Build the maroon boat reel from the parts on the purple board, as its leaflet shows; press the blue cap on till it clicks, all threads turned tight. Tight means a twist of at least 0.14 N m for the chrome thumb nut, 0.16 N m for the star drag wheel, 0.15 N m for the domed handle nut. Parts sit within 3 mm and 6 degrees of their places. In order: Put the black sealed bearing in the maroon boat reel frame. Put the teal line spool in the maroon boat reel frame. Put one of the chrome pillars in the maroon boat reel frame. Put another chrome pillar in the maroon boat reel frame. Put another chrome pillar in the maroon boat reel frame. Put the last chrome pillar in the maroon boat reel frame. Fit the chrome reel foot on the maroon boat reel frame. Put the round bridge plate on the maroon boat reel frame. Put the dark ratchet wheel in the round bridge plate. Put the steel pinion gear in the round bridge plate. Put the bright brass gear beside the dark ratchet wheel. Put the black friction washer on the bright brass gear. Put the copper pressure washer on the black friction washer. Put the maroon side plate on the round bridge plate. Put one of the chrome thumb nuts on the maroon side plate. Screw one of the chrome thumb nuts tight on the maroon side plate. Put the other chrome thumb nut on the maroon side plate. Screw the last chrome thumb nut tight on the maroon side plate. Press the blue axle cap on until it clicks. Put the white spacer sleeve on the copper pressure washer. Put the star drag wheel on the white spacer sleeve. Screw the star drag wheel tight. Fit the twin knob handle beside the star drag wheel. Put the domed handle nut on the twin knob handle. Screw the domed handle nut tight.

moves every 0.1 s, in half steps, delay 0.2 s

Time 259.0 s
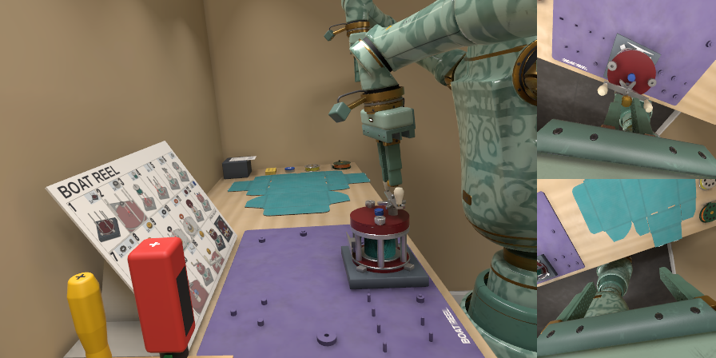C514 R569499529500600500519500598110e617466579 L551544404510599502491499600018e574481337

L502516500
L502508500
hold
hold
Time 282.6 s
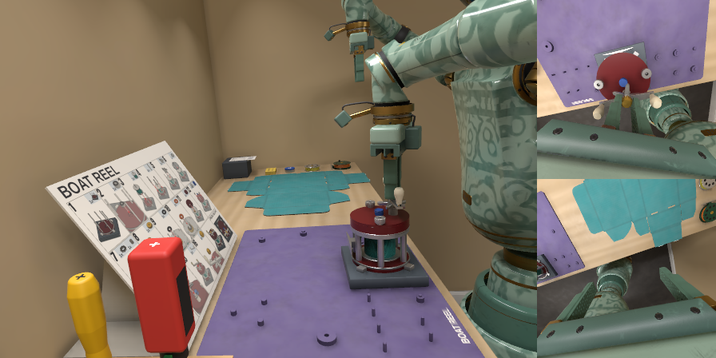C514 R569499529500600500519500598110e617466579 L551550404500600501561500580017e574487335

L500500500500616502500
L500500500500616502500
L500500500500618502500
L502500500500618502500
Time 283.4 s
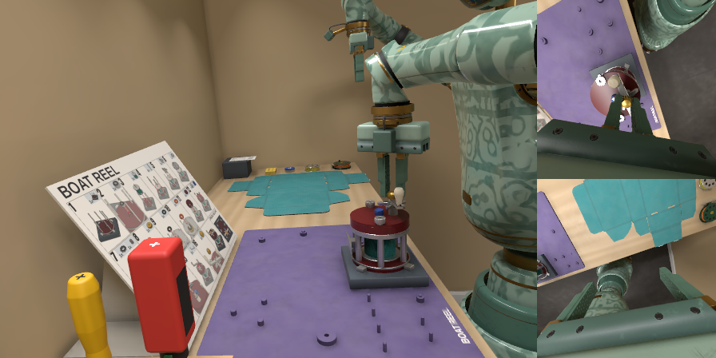C514 R569499529500600500519500598110e617466579 L551550403500600501569501428017e574493335

L502500502500618502500
L502500500500616502500
L502500500500616500500
L502500500500618500500
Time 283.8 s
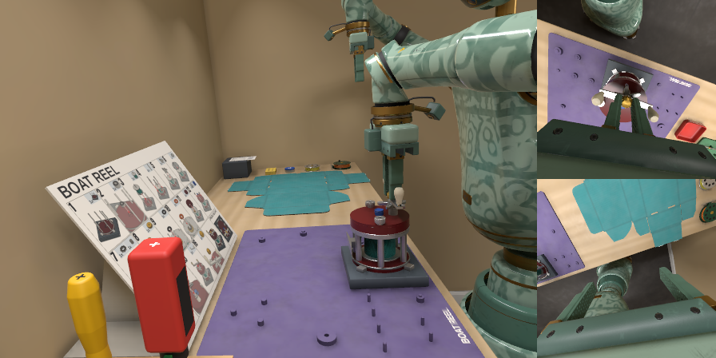C514 R569499529500600500519500598110e617466579 L551550403499600500491500400017e573496335

L502500502500618500500
L502500502500618500500e498508500
L502500502500618500500
L502500502500608500500
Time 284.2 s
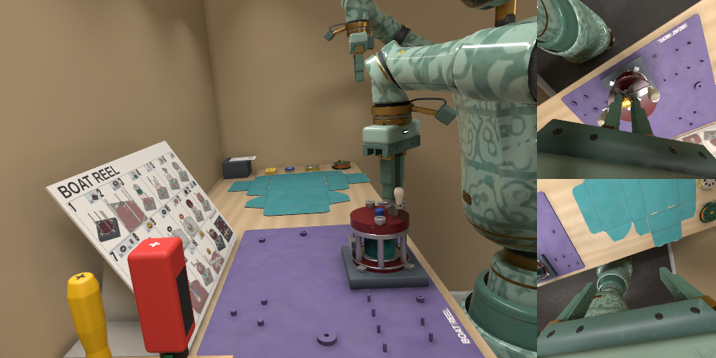C514 R569499529500600500519500598110e617466579 L551550403500600500412500452017e573499335

L502500500502568500500
L502500500502526500500
hold
hold
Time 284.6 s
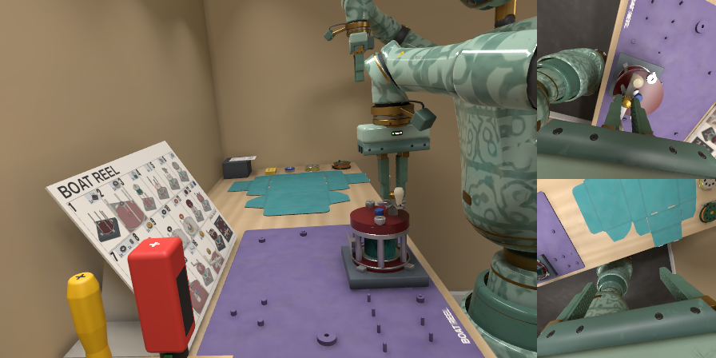C514 R569499529500600500519500598110e617466579 L551550403500600501400500502017e573501335

L502498502500500500513
hold
L500500500
hold
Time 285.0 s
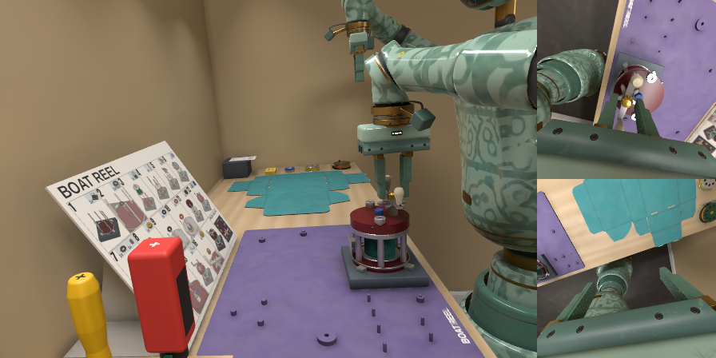C514 R569499529500600500519500598110e617466579 L552550404500600501400500502030e573501335

L500500500500492500500
L500498500500454500500
L500498500500412500500
L502498498500392500500
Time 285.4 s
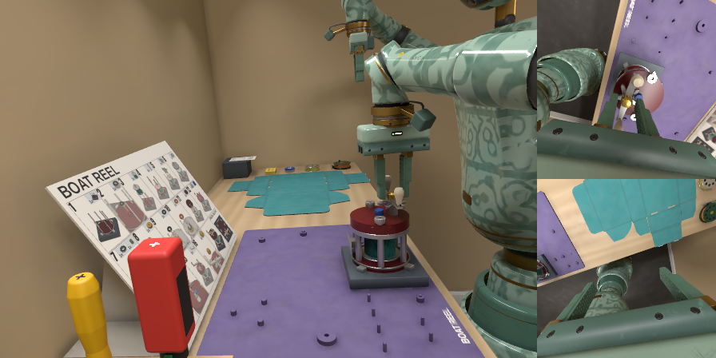C514 R569499529500600500519500598110e617466579 L551550404500600501400500496030e573501335

L502498500500388500500
L500500500500388500500e502480498
L500500500500388498500
L502498500500388498500
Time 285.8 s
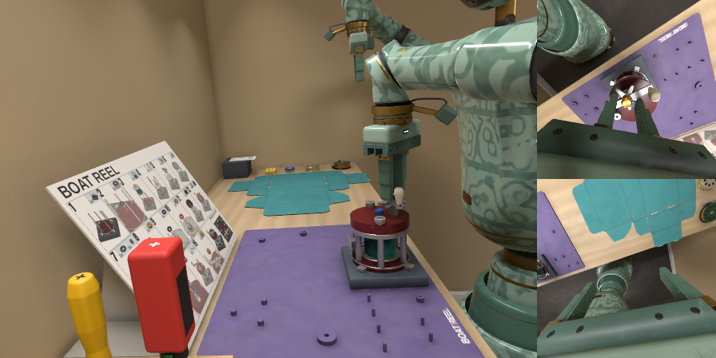C514 R569499529500600500519500598110e617466579 L551550404500600501432500427030e573499335

L502498500500388500500
L500500500500388500500
L500500500500388500500
L500500500500388498500
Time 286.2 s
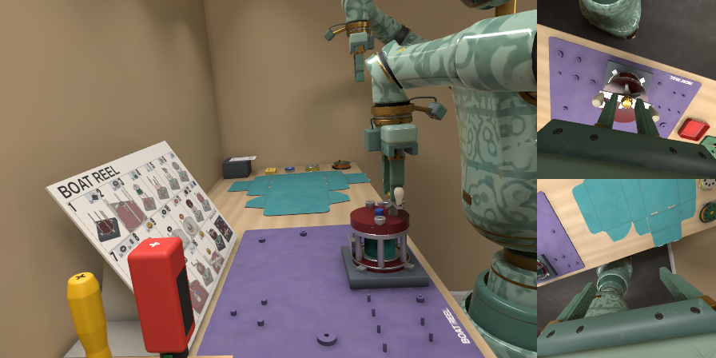C514 R569499529500600500519500598110e617466579 L551550404500600501518501402030e573495335

L502498498500388498500
L502498498500388500500
L502500500500388500500e502480500
L500500500500388500500
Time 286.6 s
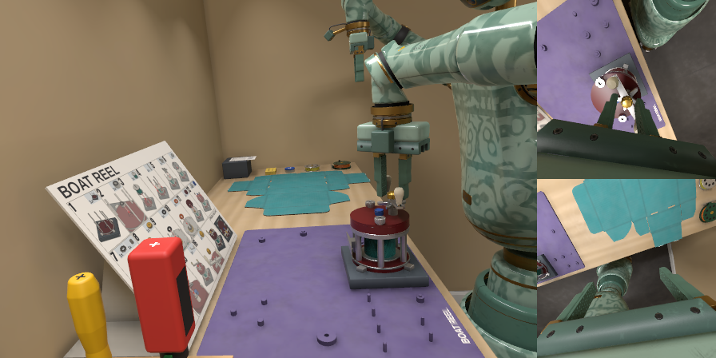C514 R569499529500600500519500598110e617466579 L551550403500600501584501446030e574493334

L500498500500388498500
L502498500500388498500
L500498500500388500500
L500500500500388500500
